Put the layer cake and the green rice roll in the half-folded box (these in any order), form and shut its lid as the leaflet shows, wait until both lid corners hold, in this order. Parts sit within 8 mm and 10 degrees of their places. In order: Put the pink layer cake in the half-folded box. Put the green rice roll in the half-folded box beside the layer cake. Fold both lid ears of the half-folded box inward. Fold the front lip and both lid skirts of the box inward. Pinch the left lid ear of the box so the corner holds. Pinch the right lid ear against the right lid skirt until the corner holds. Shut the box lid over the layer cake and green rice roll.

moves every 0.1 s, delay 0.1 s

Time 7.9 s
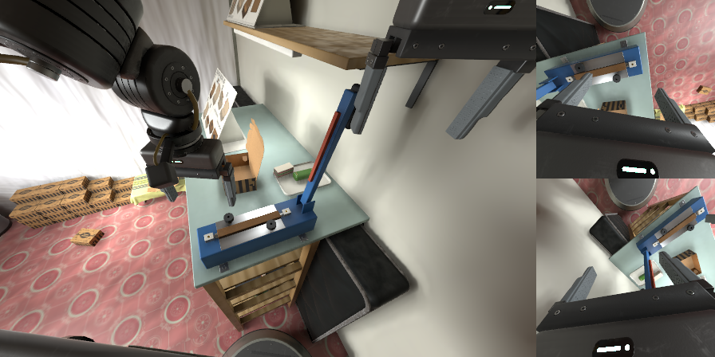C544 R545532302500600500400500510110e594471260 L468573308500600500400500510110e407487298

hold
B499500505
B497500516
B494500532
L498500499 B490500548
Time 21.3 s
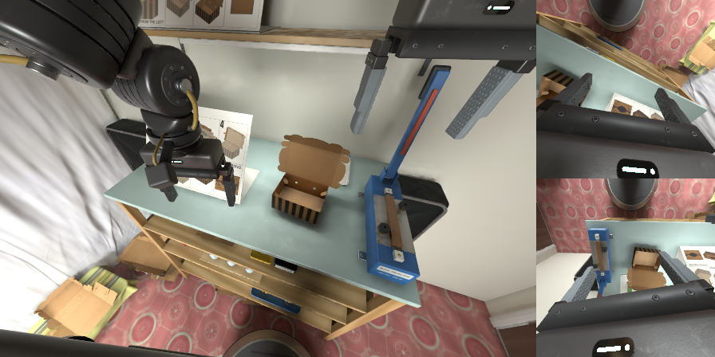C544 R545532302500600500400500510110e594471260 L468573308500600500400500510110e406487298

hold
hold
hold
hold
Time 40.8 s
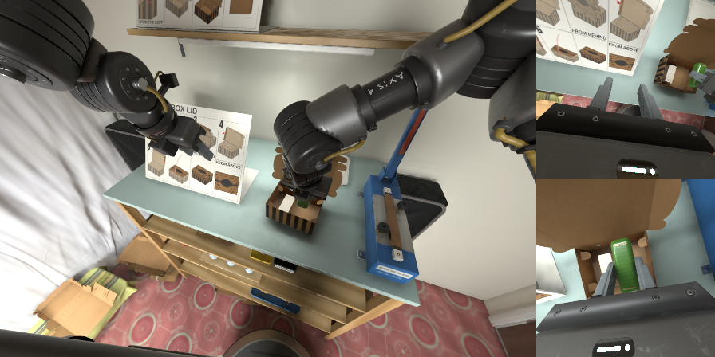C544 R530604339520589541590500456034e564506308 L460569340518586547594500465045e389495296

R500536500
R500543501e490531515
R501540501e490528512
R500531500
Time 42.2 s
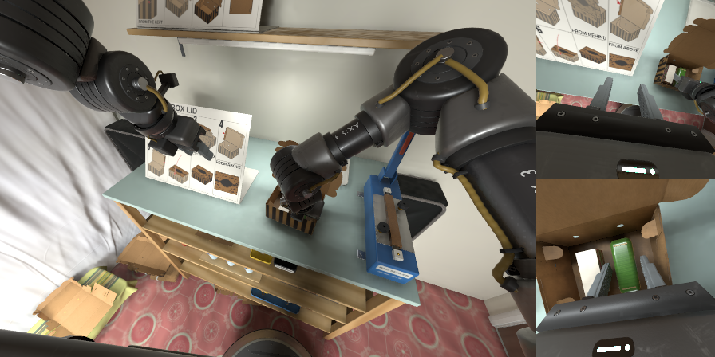C544 R530626339520589541590500457051e559522316 L460568340518586547594500465045e389495296

R500452500500500504500
R501446500499499508500 L503500500500501500505
R507447502498497515500e561466478 L514501505501504498500e506500505
R515452505496495520508 L528502512502508496500
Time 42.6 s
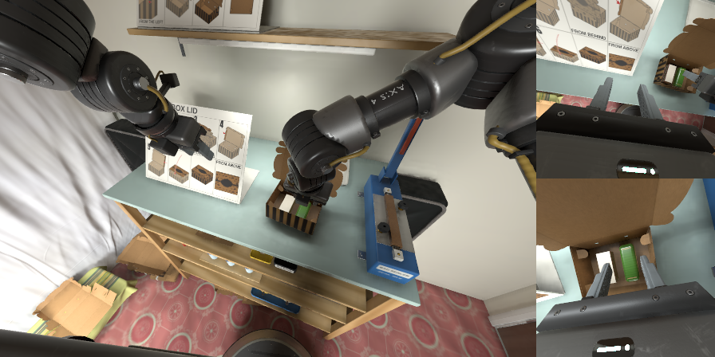C544 R530609339515590540590504457051e568510311 L460568341518586547593500464045e390495296

R524458508496495523500 L542504519502511494500
R529461510496495524500 L551505523503514493500
R532463510496495524500 L555505524505515492500
R532461510497495524500 L555505524506516491500e519519527
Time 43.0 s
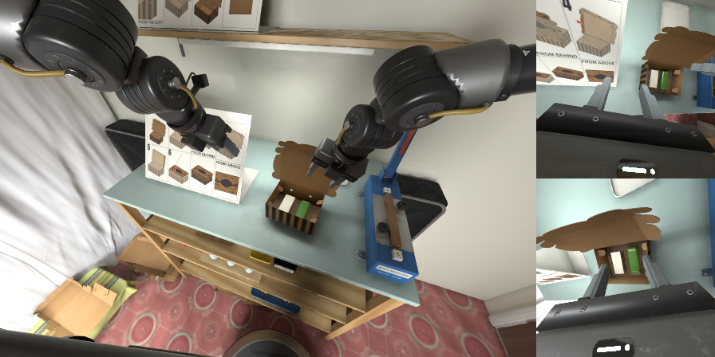C544 R539589342480592535587533463059e603506299 L478570348533583545586494448050e394499303

R531461509497496523500 L553504523507515491500e519520525
R529463508497496522500 L549503522508514491500e517521523
R525469507498497519500 L541503518507511492500
R519477506499498514500 L531502514505508494500
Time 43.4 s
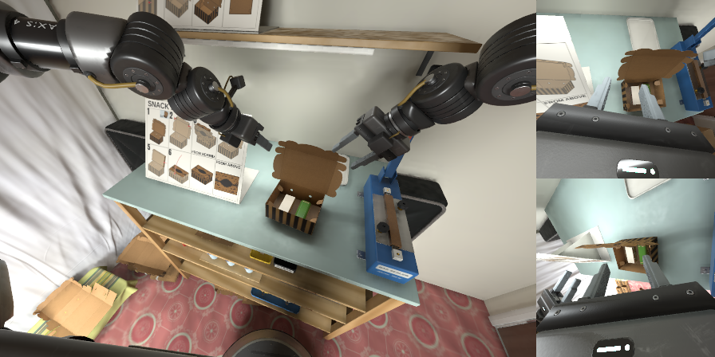C544 R552573346450582530574558466059e630515284 L499572358551574544572491432050e403507314

R510488503499499508500 L517501508503505496500
hold
hold
hold
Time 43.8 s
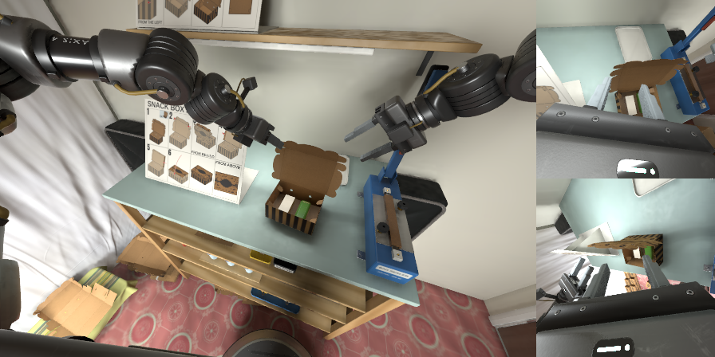C544 R556569347442576528569565466059e637520278 L505573360557570543568490427050e406511318

R500500500
R499505503 L505504505500502500500
R496512508 L512512514500505499500
R493517512 L517518521499506499500
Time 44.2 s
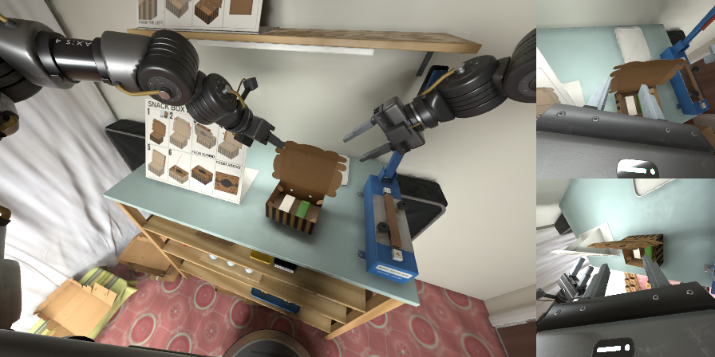C544 R555570348442576528569564467059e637520279 L506574362558569543566490426050e406512319

R493517513 L516519523499504499500
R492512510 L514513516
R492506504e493498507 L511506503
R492500499 L508500493501499500500
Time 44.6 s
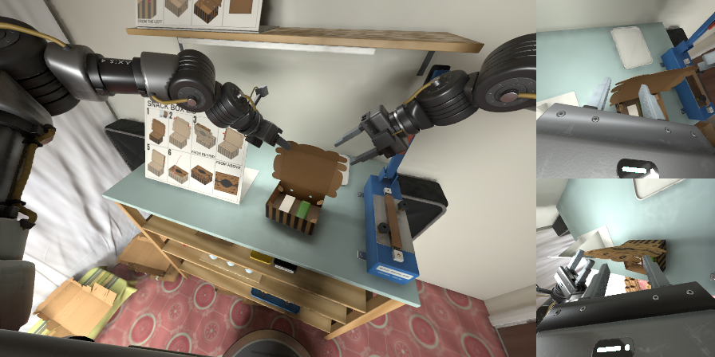C544 R552576352442577528569564466059e634522283 L513580369561569539563488423050e411519323

R492499496 L504499489501497500500
R491499495 L502499489501496501500
R491500496 L502500490500495501500
R490500497 L503501491500495501500
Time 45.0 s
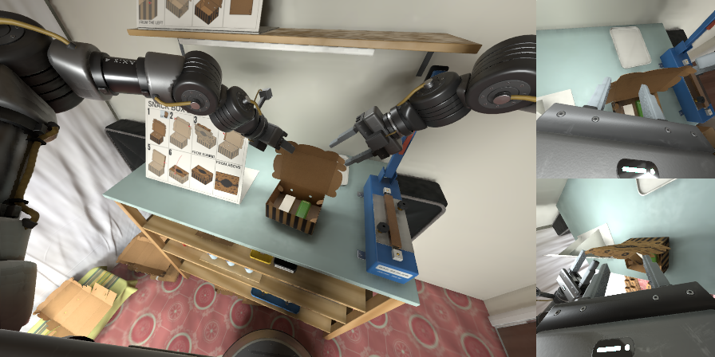C544 R549576351442577528569564466059e633521285 L515580365559569542566490425050e414518324

R490500499 L504500491501495501500
R489500500 L505500492501496501500
R490500501 L506500494500496502500
R491500502 L506501496500496501500
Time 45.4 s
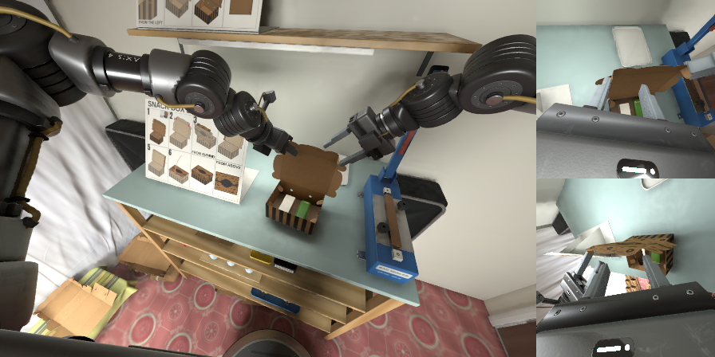C544 R545576351442577528569564466059e631521287 L516581362555570546570491430050e418515324

R492500504 L507500497
R494500504 L506500497e508495499
hold
R501500497497500500540 L493502501500501500500
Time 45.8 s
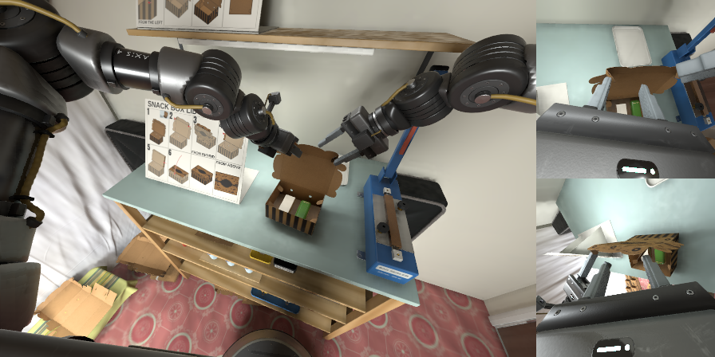C544 R542576352442577528569564466059e629520289 L519581361553570548573491432050e422513324

R507500491492500500540 L480508505499504500500
R513500492488499499540 L470512508499507499500
R516501500487499499539 L466513509499508498500
R514501504489500500500 L473511507500506498500
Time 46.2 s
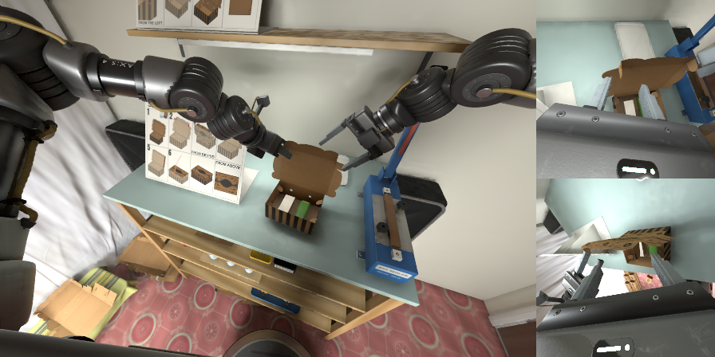C544 R545576350442580518569560460093e628520289 L510584363556570544568490427050e414517324

R509501503494500500500 L486506504
hold
L503498499500500500500
hold
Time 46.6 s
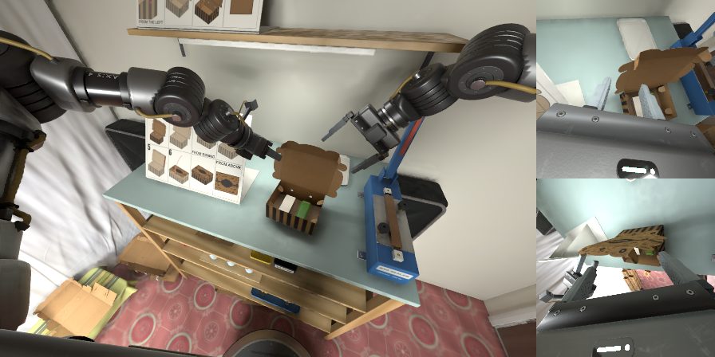C544 R549577351442581512569556455110e627520290 L505586364559569541565490425050e405522323

hold
hold
L499500500
hold
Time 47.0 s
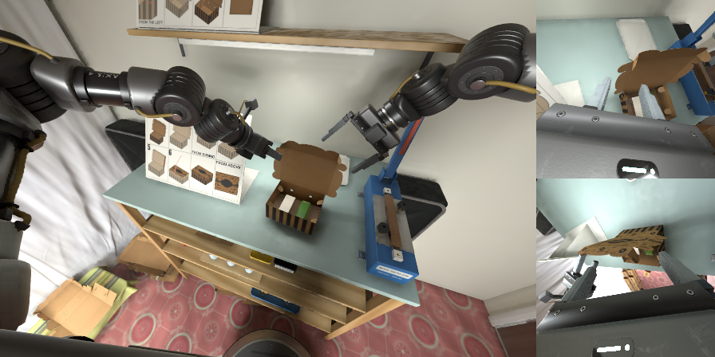C544 R549577351442581512570556455110e628520290 L506586364559569541565489425050e406522323

hold
hold
hold
R502509505 L507509505499502500500
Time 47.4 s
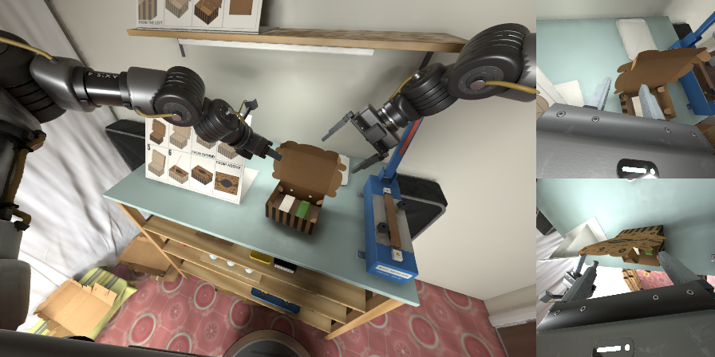C544 R549577351442581512569556455110e627520290 L505586364559569541565489425050e405522323

R505518509 L515516510498504499500
R506522509 L518519513498505499500
R504519507500499500500 L516516512498504499500
R502512503500495501500 L510510505
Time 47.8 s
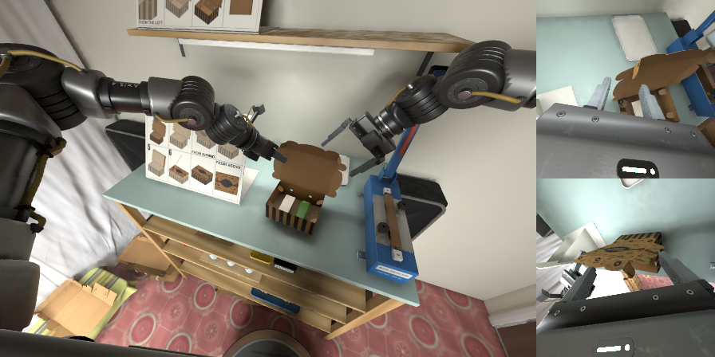C544 R550583353442581512570556455110e627523291 L511592368562570536561487422050e409526326

R499506499501491502500 L505503500500501500500
R498505496501488502500 L503499497
R497505496501487502494 L505499497
R497504497501489502500 L505498497500498500500e506493499
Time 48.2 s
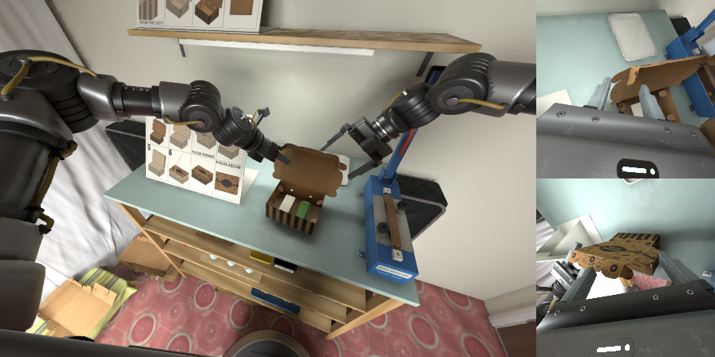C544 R550586354439579505573559466110e627525294 L513593369562570535560487421050e412528328

R495502497501491501484e494496503 L504497497500496501496
R494500495500497500500 L502496496501492502500
R493496495500502499489 L500495496502490503492
R494496495500507499500 L500495497502488503500
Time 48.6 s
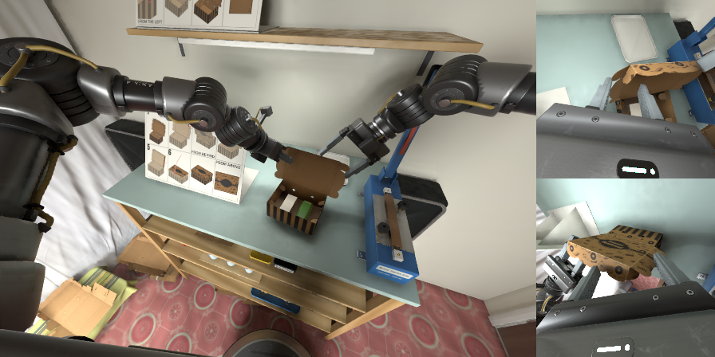C544 R548587352438578500575560473087e625524295 L515592367558571540566488426042e415525327

R495497496500508499500 L501497499502487504496
R497499498499506500500 L501498500501487504500
R499500499499503500494 L500499500501489503490
R497501500500502499500 L498498500501489503500
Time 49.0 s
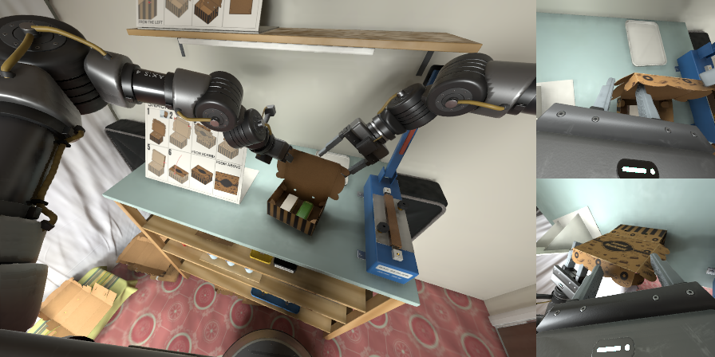C544 R546586351439579505573559466078e626524294 L515591367547572551578493438031e423519327

R495501499500503499493 L497498501502489503488
R494502498500503499500 L497497500502488504500
R496502498500503500500 L497497500502487504500
L499498500501491503500
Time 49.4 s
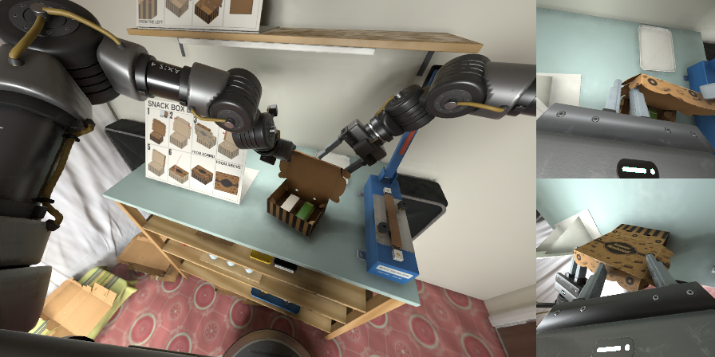C544 R545586350440580507573558463070e626524294 L514590367536573558586497449016e432515325

R499501500
L499500501
L499500500500500500484
L499500500
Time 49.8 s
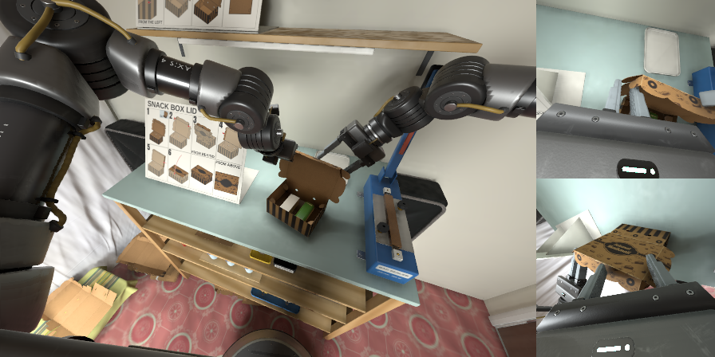C544 R544587350440580508572558462070e626525294 L513590367530573562590500456016e437512324

hold
hold
hold
hold
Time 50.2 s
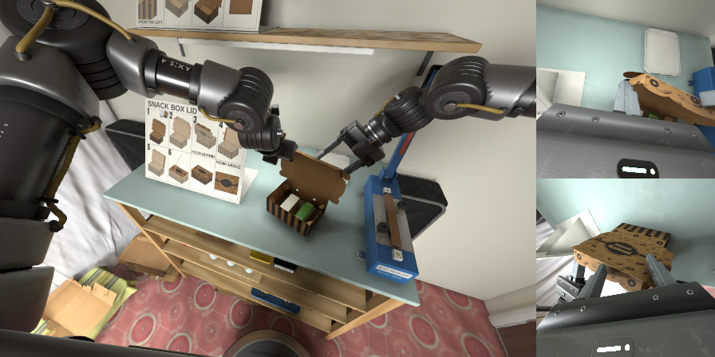C544 R544587350440580508572558462070e626525294 L513590367530573562590500456000e437512325

hold
hold
L500500500500500500540
L500500500500500500540
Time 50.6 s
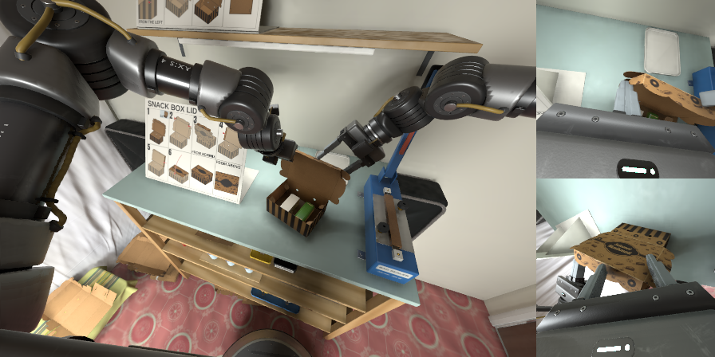C544 R544587350440580508572558462070e626525294 L513590367530573562590500456000e437512325

L500500500500500500540
L500499500500500500533
hold
hold
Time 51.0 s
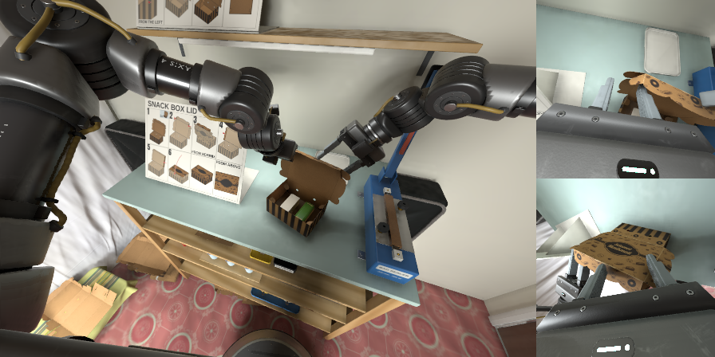C544 R544587350440580508572558462070e626525294 L513590367530573562590500456045e437513325

hold
hold
R505497500500500500540 L502499496500504499535
R510494499 L504497493500510498500
R515491495500502500500 L504494492500516497500
